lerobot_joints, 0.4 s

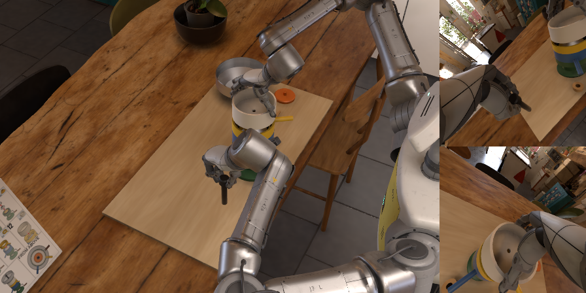R joints 128 78 -114 117 -96 75 -90, 542 -280 291, -3 0 -100, 87 -50 -3, 104, tips 7 -23 127, 25 119 129, 7 121 130, -11 119 129. L joints 86 54 -59 131 72 -82 68, 549 31 304, 0 0 -100, -87 50 0, 20, tips 15 -30 134, 26 -67 136, 7 -66 135, -11 -47 60. Torso joints 644. Base. Camera 314 924 1396, 18 -67 -72, -97 -25 -1
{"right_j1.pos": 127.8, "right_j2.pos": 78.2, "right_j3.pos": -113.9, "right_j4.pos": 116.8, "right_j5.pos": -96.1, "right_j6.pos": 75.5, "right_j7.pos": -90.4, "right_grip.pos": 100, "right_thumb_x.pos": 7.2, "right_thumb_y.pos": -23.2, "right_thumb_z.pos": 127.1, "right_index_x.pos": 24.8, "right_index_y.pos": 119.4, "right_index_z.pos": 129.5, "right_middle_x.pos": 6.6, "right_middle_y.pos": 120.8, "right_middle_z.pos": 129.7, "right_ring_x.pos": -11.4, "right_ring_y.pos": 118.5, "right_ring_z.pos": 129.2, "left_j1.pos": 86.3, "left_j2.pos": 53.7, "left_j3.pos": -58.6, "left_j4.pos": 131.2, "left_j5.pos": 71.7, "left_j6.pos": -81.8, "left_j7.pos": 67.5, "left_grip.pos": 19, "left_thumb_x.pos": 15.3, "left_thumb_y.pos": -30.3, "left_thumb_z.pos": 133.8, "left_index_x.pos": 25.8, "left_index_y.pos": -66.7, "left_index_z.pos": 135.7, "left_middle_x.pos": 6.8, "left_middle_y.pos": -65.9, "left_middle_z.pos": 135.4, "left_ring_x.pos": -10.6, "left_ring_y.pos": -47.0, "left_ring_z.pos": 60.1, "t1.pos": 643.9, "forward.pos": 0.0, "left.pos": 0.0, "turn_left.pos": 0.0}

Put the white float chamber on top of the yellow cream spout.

{"right_j1.pos": 126.6, "right_j2.pos": 77.7, "right_j3.pos": -114.1, "right_j4.pos": 116.5, "right_j5.pos": -95.6, "right_j6.pos": 75.3, "right_j7.pos": -90.7, "right_grip.pos": 100, "right_thumb_x.pos": 1.2, "right_thumb_y.pos": -2.6, "right_thumb_z.pos": 133.2, "right_index_x.pos": 23.0, "right_index_y.pos": 113.1, "right_index_z.pos": 131.5, "right_middle_x.pos": 7.3, "right_middle_y.pos": 114.4, "right_middle_z.pos": 131.2, "right_ring_x.pos": -9.4, "right_ring_y.pos": 109.6, "right_ring_z.pos": 131.2, "left_j1.pos": 86.3, "left_j2.pos": 53.7, "left_j3.pos": -58.6, "left_j4.pos": 131.3, "left_j5.pos": 71.7, "left_j6.pos": -81.8, "left_j7.pos": 67.6, "left_grip.pos": 4, "left_thumb_x.pos": 8.3, "left_thumb_y.pos": -50.3, "left_thumb_z.pos": 126.9, "left_index_x.pos": 23.9, "left_index_y.pos": -56.4, "left_index_z.pos": 132.4, "left_middle_x.pos": 6.1, "left_middle_y.pos": -56.1, "left_middle_z.pos": 131.4, "left_ring_x.pos": -10.6, "left_ring_y.pos": -46.4, "left_ring_z.pos": 60.2, "t1.pos": 644.0, "forward.pos": 0.0, "left.pos": 0.0, "turn_left.pos": 0.0}
